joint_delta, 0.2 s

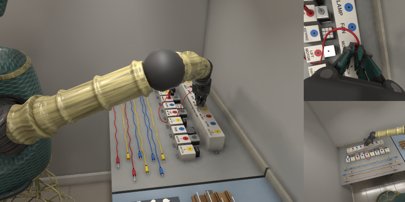R joints 119 26 49 87 -58 -43 -5, 898 -62 107, 27 31 -91, 75 -66 0, 12. Torso joints 584. Base. Camera 175 -1055 810, 36 78 -51, 91 -41 1

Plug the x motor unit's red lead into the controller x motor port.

R493495497495501496498488 B500500500
